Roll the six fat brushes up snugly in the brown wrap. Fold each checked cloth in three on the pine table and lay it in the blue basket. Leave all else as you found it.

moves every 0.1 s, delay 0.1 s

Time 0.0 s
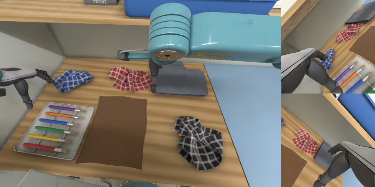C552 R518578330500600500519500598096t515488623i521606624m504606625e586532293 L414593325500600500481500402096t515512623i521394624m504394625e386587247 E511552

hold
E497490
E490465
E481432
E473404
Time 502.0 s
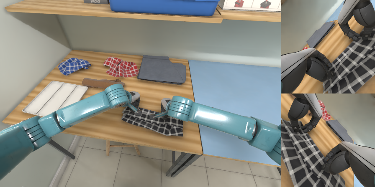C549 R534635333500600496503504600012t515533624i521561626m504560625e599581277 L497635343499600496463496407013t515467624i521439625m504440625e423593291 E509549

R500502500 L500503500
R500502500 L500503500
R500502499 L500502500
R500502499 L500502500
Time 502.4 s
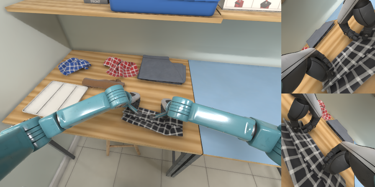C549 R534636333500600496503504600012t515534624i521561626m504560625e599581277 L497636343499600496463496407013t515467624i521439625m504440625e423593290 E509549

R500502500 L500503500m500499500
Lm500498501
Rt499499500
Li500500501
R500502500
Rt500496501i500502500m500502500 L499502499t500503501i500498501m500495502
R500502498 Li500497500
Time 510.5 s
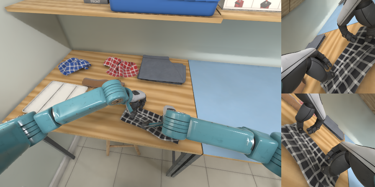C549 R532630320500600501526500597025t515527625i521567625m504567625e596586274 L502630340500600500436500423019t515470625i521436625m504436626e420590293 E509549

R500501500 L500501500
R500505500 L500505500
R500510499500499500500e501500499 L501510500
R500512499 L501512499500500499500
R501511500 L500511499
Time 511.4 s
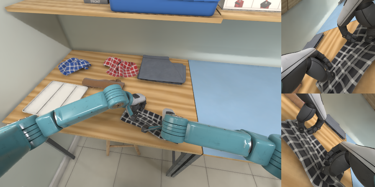C549 R532635320501600501525499597025t515527625i521567625m504567625e596587273 L503635340501600500436501423019t515470625i521436625m504436626e421592291 E509549

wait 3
R500501500 L500501500
R500502500 L500502500
R500503500 L500503500
R500503500 L500503500
R500503500 L500503500
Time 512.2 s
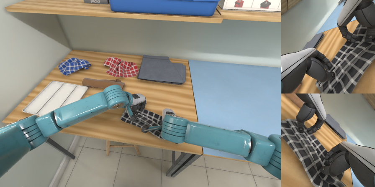C549 R532636320501600501525499597025t515527625i521567625m504567625e596588273 L503636340501600500436501423019t515470625i521436625m504436626e421592291 E509549

L500504500
R500502500 L500504500
Lt501500500
R500503500
Lm500500499
R500502500 L500503500
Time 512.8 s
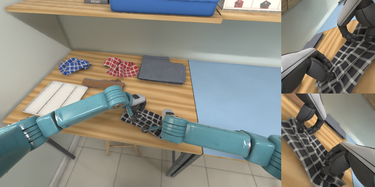C549 R532636320500600501525499597026t515526624i521567625m504568625e596588273 L503637341501600501436501423020t515471624i521436625m504435625e421592291 E509549

Rt500498500i500502500m501502500 Lt501503500i500498500m500497500
R500502499 L499503499i500497500m500498500
R500502498t500497500i500503500m501503500 L498502498t501505499i500495500m500497500
R499502498t500495500i499504500m500504500 L498502498t501506500i500495500m500497500
R499502498t500494500i499505500m500504500 L498503498t501508500i500496500m500496500
R499502497t500492500i500505500m499504500 L498502498t501508501i500497500
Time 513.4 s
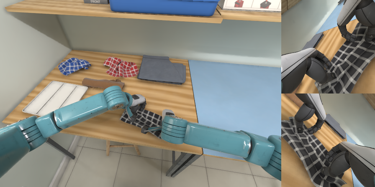C549 R532636320500600501525499597032t515525624i521571625m505571625e596588273 L502637340501600501436501423027t515473623i521431625m504432625e420592290 E509549

R500502497t500492500i500505500m499505500 L498503497t500509501i500496500m500496500
R500502497t500491500i500505500m499505500 L498503497t500508501
R500502497t500491500i500506500m500505500 L498503497t500510501i500497500m500496500
R500502498t500492500m500504500 L498503498t500509501
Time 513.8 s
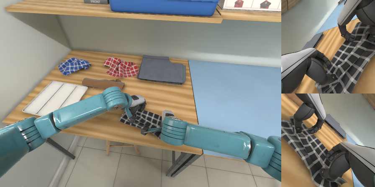C549 R532637319500600501525499597045t515517624i521576625m504577625e596588273 L502637339501600501436501423036t516479624i521427625m504428625e419593290 E509549

R500502498t500493500i500505500m500505500 L498503498t500510500i500497500m500496500
R500502498t500498501 L497503497t500509500
R500502498t500501501i501505500m500504501 L497503497t500510500i500496500m500496500
R500503498 L497503498
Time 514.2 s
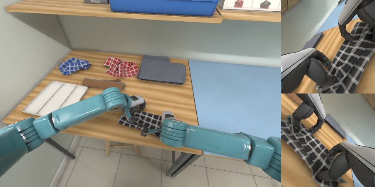C549 R532637318500600501525499597053t515512624i521580625m504581625e596589272 L501637338501600501436501423047t516485624i521424625m504424625e419593289 E509549

R500503498t500501500i501505500m500504501 L498503498t499509500i500496500m500496500
R500503498t500499500i500504500m500504500 L498504498
R499503497t500497500i500504500m500505500 L497504498t499508500i500496500m500496500
Rt500496500i500502500 L496503497m500498500
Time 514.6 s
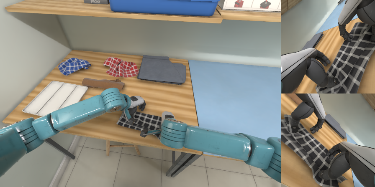C549 R531637317500600501525499597056t515514624i522586625m504585625e596589272 L501637338501600500436501423056t516490624i521419625m504419625e418593289 E509549

R500502497t500493500i499500500m500505500 Lt498508500i500496500m500497500
R500502497 L497503498
R500503497t501491499i500501500m500505500 L497503497t498508500i500497500m500496500
Ri500501500 Li500498500
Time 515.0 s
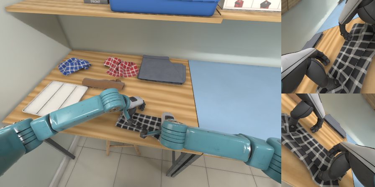C549 R531637316500600501525499597064t515508624i521586625m504589625e596589272 L500637337501600500436501423065t515495624i521416625m504416625e417593288 E509549

R499502497t500491499i500503500m500504500 L498503498t498507500i500496500m500496500
R499502497t500492500m500503501 L497504498t499505500
R500502497t500492500i500504500m499504501 L497503497t499506500i500496500m500496500
R500503497 L497503497t499504500
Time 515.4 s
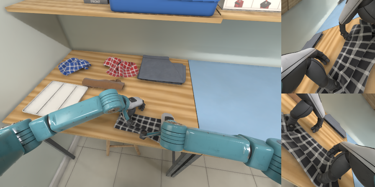C549 R531637315500600501525499597072t516503624i521589625m504591625e596590272 L499637336501600500437501423072t515499624i521412625m504412625e417593288 E509549

R500503497t499493500i500503500m499504500 Lt499505499i500496500m500496500
R500503497 L497503498
R500503497 L497503498
hold
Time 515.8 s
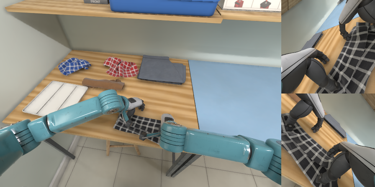C549 R531637314500600501525499597077t516500625i521592625m504593625e596590272 L499637335501600500437501423077t515500624i521408625m504409625e416593288 E509549

L498503499t498503500
Rt500502500i500497500m500499500 Lt498502500
Rt500507500i500494500m500497500
Rt500511501i500492501m500496500 Lt498501500
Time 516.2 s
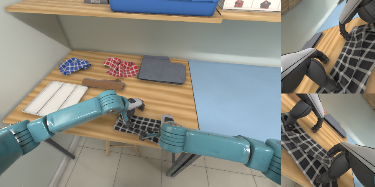C549 R530637314500600501525499597072t516503625i521587625m504591625e596590272 L499637335501600500437501423077t515500624i521408625m504408625e416593287 E509549

Rt500510500i500494500m500496500
Rt500507500m500496500 Lt498501500
Rt500504500 Lt498500500
Rt500503500i500498500m500497500
Rm500497500
R501502500t500502500i500499500 L499501500t498500500
